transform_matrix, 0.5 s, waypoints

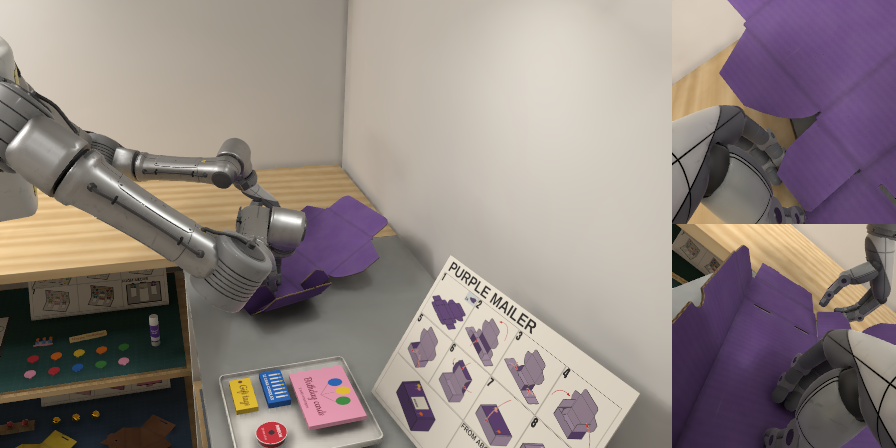R 594 -43 18, 0 -1 -100, 24 97 -1, 26, tips 15 29 134, 24 70 135, 6 72 135, -11 74 131. L 681 193 35, -23 1 -97, -97 7 23, 30, tips 15 -27 134, 24 -73 135, 6 -73 135, -12 -74 132. Base. Camera 4 -1250 817, 49 76 -43, 85 -52 3
right matrix: -0.970 0.241 -0.004 0.594 0.241 0.970 -0.010 -0.043 0.002 -0.010 -1.000 0.018; gripper: 0.026; thumb: 0.015 0.029 0.134; index: 0.024 0.070 0.135; middle: 0.006 0.072 0.135; ring: -0.011 0.074 0.131
left matrix: -0.070 -0.971 -0.226 0.681 -0.998 0.069 0.015 0.193 0.001 0.227 -0.974 0.035; gripper: 0.030; thumb: 0.015 -0.027 0.134; index: 0.024 -0.073 0.135; middle: 0.006 -0.073 0.135; ring: -0.012 -0.074 0.132
base: 0.000 0.000 0.000

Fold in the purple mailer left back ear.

right matrix: -0.971 0.239 -0.005 0.593 0.239 0.971 0.000 -0.043 0.005 -0.001 -1.000 0.009; gripper: 0.028; thumb: 0.015 0.029 0.135; index: 0.025 0.072 0.135; middle: 0.006 0.073 0.135
left matrix: -0.075 -0.992 -0.100 0.640 -0.997 0.075 0.005 0.154 0.002 0.101 -0.995 0.067; thumb: 0.014 -0.027 0.134; index: 0.025 -0.074 0.136; ring: -0.012 -0.075 0.132
